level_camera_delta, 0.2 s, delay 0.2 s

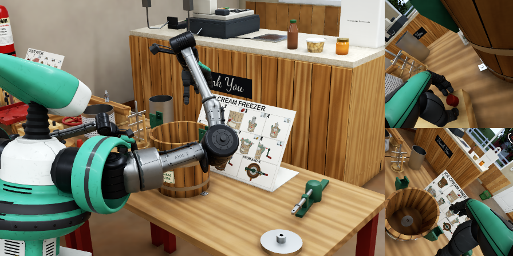R -18 464 1487, 0 100 0, 35 0 94, 96, tips 15 -12 123, 21 106 124, 4 106 125, -13 107 122, -28 104 102. L -278 777 1664, -1 100 2, -49 1 -87, 34, tips 15 -23 124, 24 -71 125, 6 -72 125, -10 -40 66, -22 -39 60. Base. Camera 846, -2 36 93, 100 4 0

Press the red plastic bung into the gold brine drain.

R500500500 L500500500500500500486t500493500i500508500m500507500r500499500l501500499
